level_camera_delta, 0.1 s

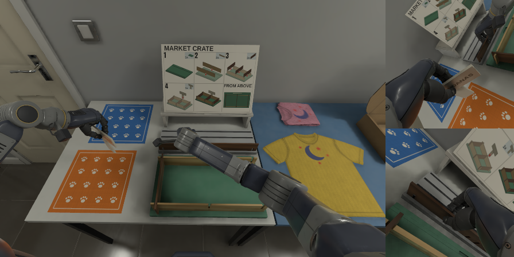R -43 675 468, 0 100 5, -9 -5 99, 1, tips 15 38 125, 21 55 126, 4 54 124, -12 52 123, -27 50 110. L -325 510 402, 5 100 7, -58 9 -81, 1, tips 15 -38 124, 24 -54 126, 6 -55 126, -10 -43 56, -22 -42 51. Base. Head 0 50. Camera 729, 0 77 64, 100 0 0

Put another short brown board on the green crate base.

R500497500500500500499t501515495i499493497m500499500r500497498l500500500 L500500500500500500499t502487496i498507497m500506497r500501500l500500500 B500500500
